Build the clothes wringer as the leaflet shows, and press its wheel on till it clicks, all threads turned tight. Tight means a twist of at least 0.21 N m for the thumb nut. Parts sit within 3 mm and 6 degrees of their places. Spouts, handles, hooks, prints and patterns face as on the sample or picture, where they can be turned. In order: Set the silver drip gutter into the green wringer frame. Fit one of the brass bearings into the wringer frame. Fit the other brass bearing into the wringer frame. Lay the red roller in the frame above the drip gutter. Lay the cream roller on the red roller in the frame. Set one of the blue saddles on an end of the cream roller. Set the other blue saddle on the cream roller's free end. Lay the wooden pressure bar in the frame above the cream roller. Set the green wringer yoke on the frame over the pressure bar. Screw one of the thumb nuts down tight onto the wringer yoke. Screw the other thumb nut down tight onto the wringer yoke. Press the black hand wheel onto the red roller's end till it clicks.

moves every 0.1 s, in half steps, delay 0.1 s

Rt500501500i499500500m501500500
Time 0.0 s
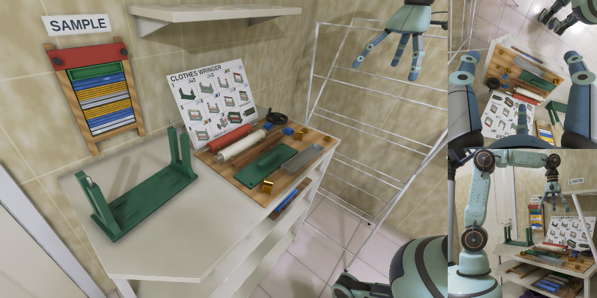C537 R621540411500600500426500432142t500418647i571541647m429541647e630476324

R498510501500504500500t500512500i490494500m510494500
R498524501500508500500
R496538501501518502500t500510499i491495499m509495499
R494550502501532502500t500507499i491495499m509495499
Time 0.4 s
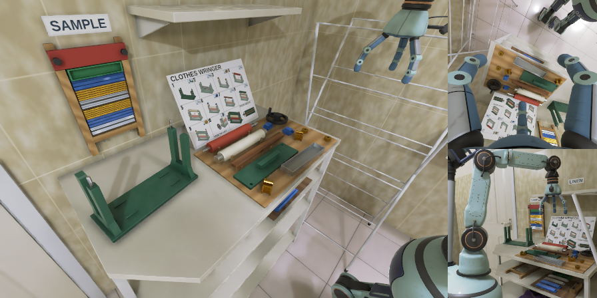C537 R620543411500600500423500436125t500429647i561535647m439535647e630476324

R494564502501546502500t500506500i490495500m510495500
R494576505503556503500t500505500i490494500m510494500
R495586507504562505500t500506500i490494500m510494500
R495596507502564506500t500507500i496497500m504497500
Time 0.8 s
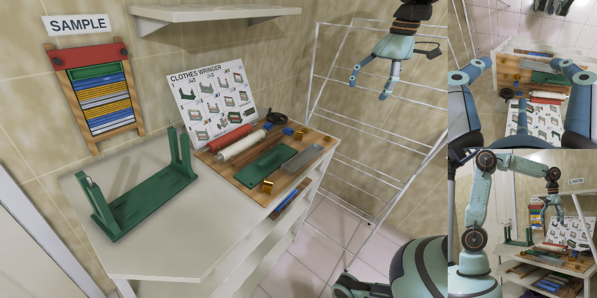C537 R619558412499600502405499468103t500437647i550529647m450529647e629476325

R492600506501562504500t500508500i496498500m504498500
R492604506501564504500t500509500
R492604506501564504500t500501501i492496500m508496500
R494604505502564506500t500511500i479488497m521488497
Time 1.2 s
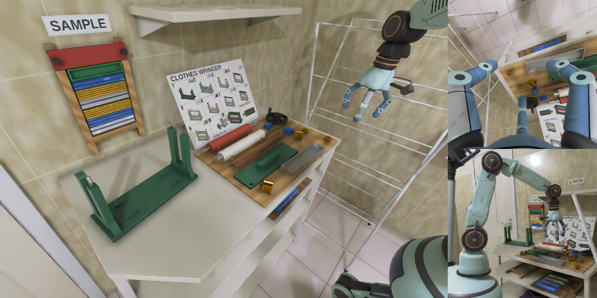C537 R617581413496600504401496515088t500447647i545526647m455526647e628478332

R495594504501562507500t500502500i501500500m499500500
R495586504499562506500
R497576503499556506500
R496562501501546504500
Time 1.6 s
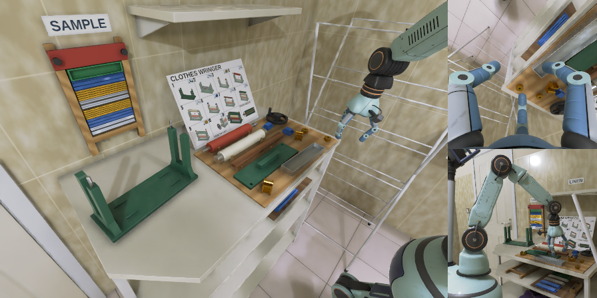C537 R616601414495600506419492558081t500450647i542524647m458524647e626482342

R497550497501534504500
R497538497500520503500
R499524498
R498510501500502500500
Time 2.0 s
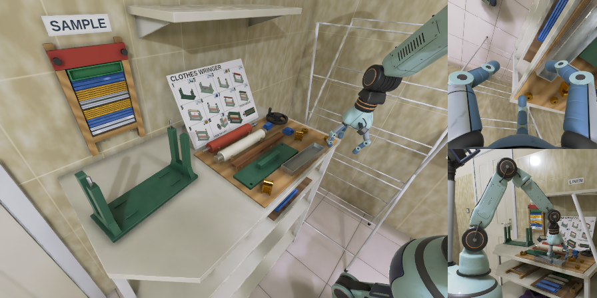C537 R616611413494600507434490575086t500449647i544525647m456525647e625485349

hold
R500498500
hold
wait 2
B504505500
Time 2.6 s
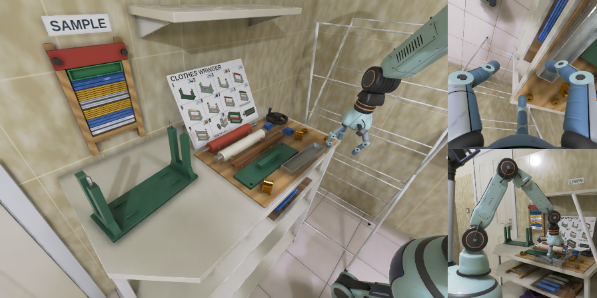C537 R615612413494600507434490575086t500449647i544525647m456525647e625485349

B510512500
B516519500
B521525500
B524529500
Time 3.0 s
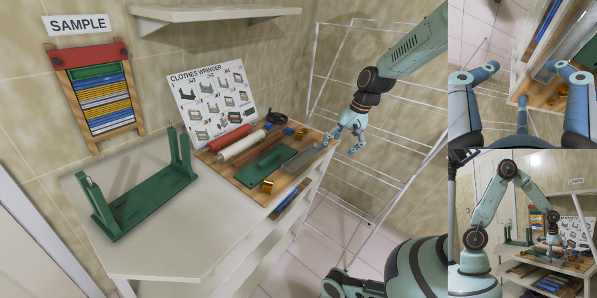C537 R610612413493600507434490575086t500449647i544525647m456525647e619485349

B526532500
B526532500
B525530500
B522526501
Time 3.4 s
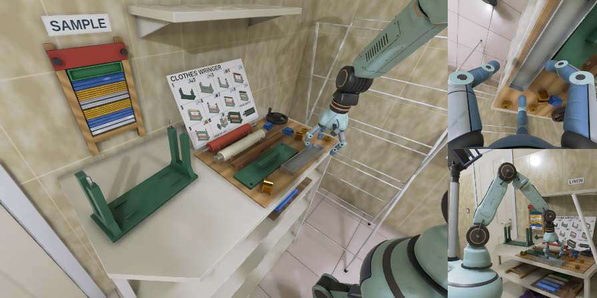C537 R592612412494600507434490575086t500449647i544525647m456525647e602485348

B517520501
B510513500
B504505500
hold
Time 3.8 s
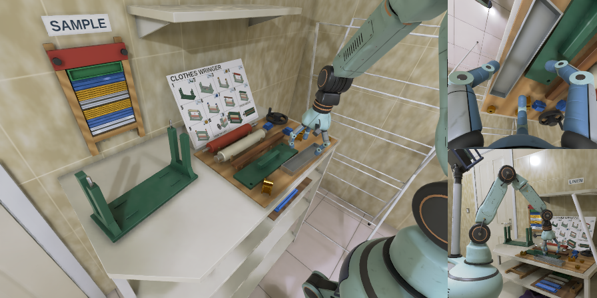C537 R580612412494600507434491575086t500449647i544525647m456525647e590485348

hold
hold
hold
hold
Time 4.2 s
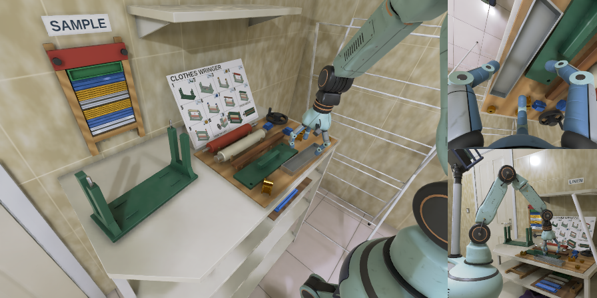C537 R580612412494600507434490575086t500449647i544525647m456525647e590485348

hold
R502514499
R502530499
R502540499
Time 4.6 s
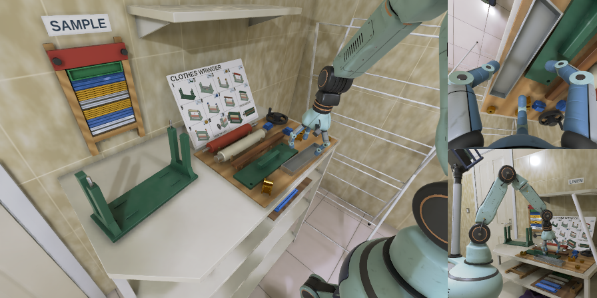C537 R580613412494600507434490575086t500449647i544525647m456525647e590486348

R502544499
R502538499
R500528500
R500514500
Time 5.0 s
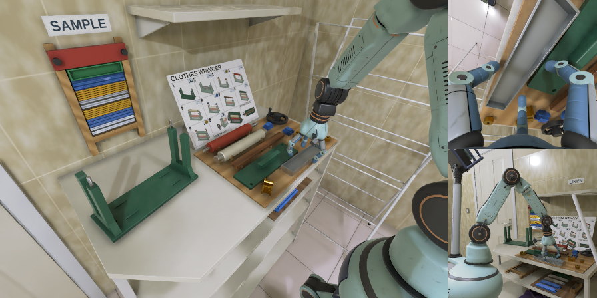C537 R580621411494600507434490575086t500449647i544525647m456525647e589489354

hold
hold
Rt500512500i501501500m508496500
Ri492496500m504498502
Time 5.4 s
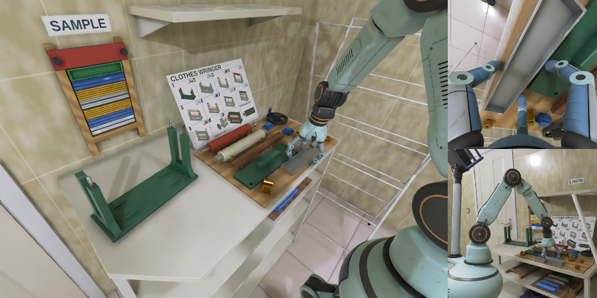C537 R580623411494600507434490575086t500449647i544525647m456525647e589490355

Rt500512500i496498502m504498502
Rt500511499i496498502m504498502
R500502500t500513498i497497502m505496501
Rt500514498i497496502m506495501
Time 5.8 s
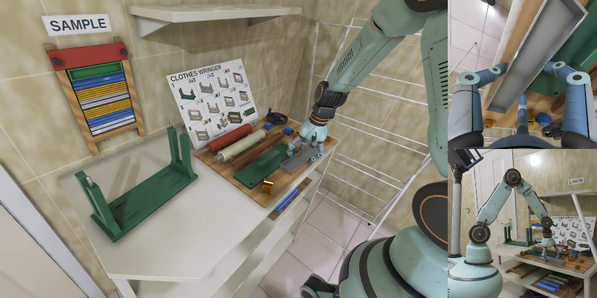C537 R580623411493600507434490575072t500461647i541524648m460524649e589490355

Rt500515496m505493500
Ri498497501
Rt500513496
Rt500512496
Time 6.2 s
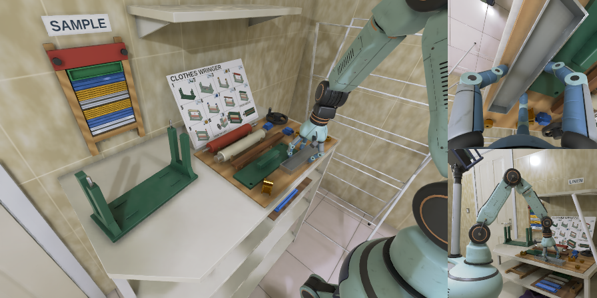C537 R581623411493599507434490574071t500464647i541526649m461526650e589490355

hold
hold
hold
R500486500
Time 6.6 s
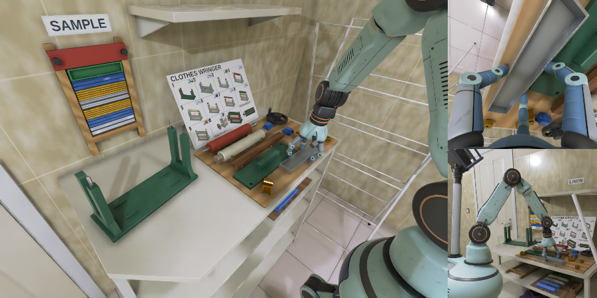C537 R580623411493599507434490575071t500465647i541527649m461526650e589490355

R496466498
R484452493t500499500
R466444483t500498500i498496500
R442446469
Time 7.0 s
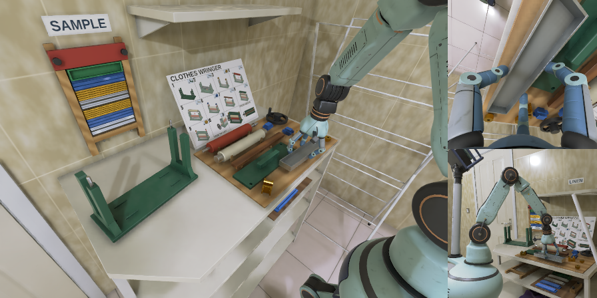C537 R579617411493600507434490575071t500464647i541527650m461525650e589487350

R422452457t500504499
R416458449t500508499i500497501m502496500
R412460445t500512498
R416462440
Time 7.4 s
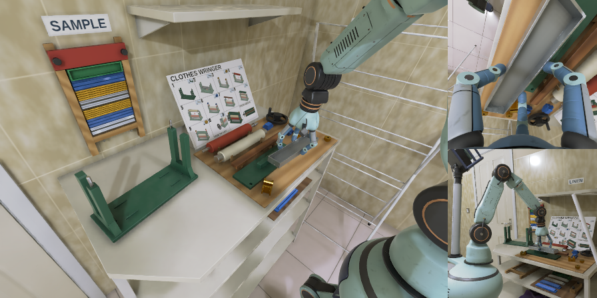C537 R564606403494600508434490575070t500460647i540525650m463522650e586482339

R419464437500498500500t500504499
R421464433501496502500t500505499
R425462432500494503500t500507498i499497501
R430460428500492503500t500510497
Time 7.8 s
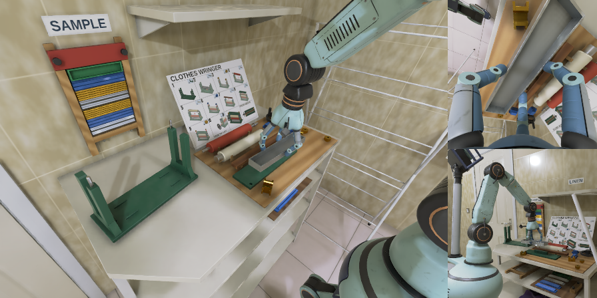C537 R545598389494599509433489574070t500461647i540525651m463523650e586479328

R432460424500492503500t500512497
R435458422498492501500t500513496i498496500
R436456423498492501500
R436456423500490503500
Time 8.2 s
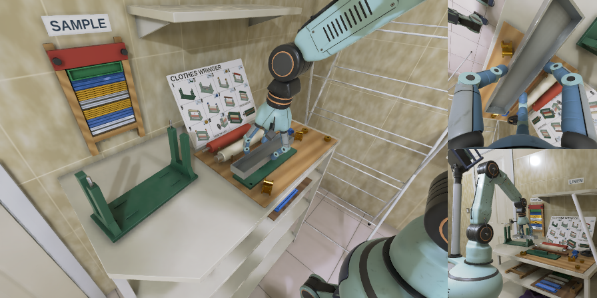C537 R530589373493599509429488570070t500463646i540527652m462524650e588476320

R436458423500490503500
R434456424500492503500
R428454427498492501500
R425456435498492501500
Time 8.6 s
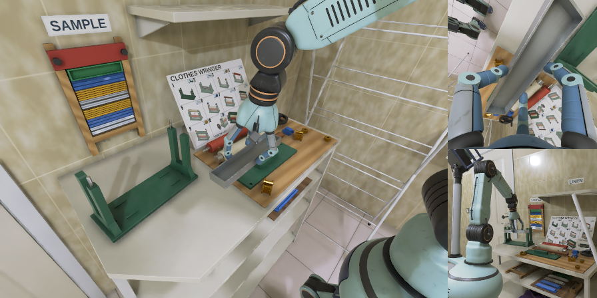C537 R516580356491599510425487565070t500464646i540527651m462524650e590475317

R418456443498494501500
R411460459500496500500
R402464474
R396472491
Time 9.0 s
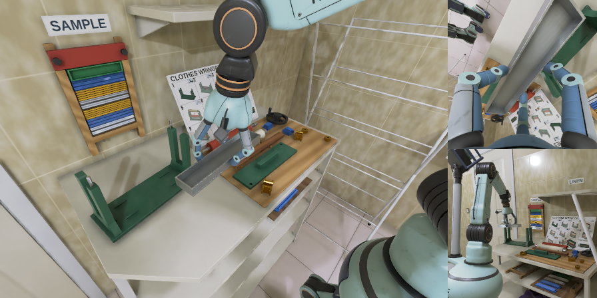C537 R498570344491599509422487562070t500464646i540527651m462524650e583477318

R394482511500500503500
R394496528
R400510539
R405528545
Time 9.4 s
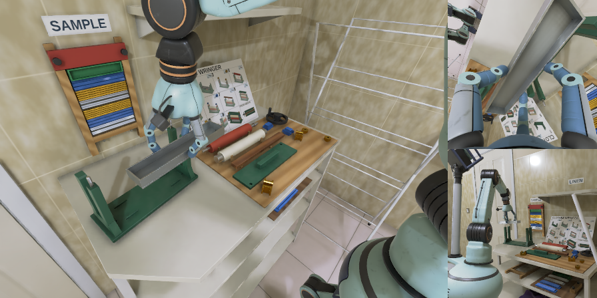C537 R475566346490599509422487561070t500464646i540527651m462524650e564484321

R412546547
R425564547
R437576543
R452584536
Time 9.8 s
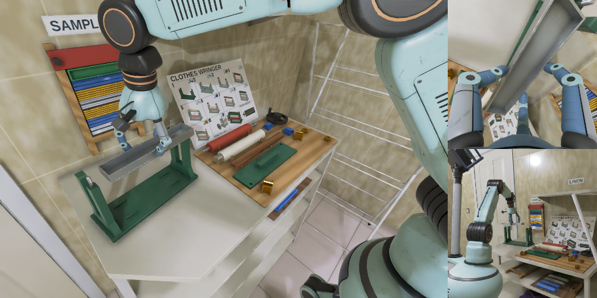C537 R456576355491599509422487562070t500464646i540527651m462524650e545498327

R463590530
R473594521
R480596516
R487594513
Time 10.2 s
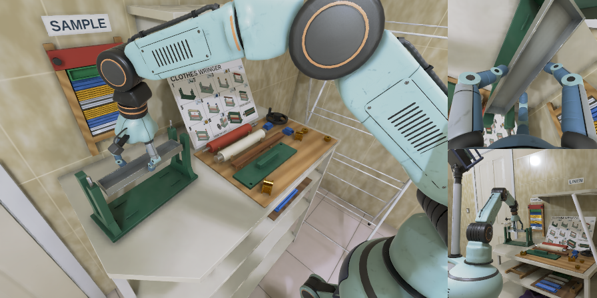C537 R448595362490599509422487561070t500464646i540527651m462524650e534511331

R492586509
R498566504
R500546500
R500522500
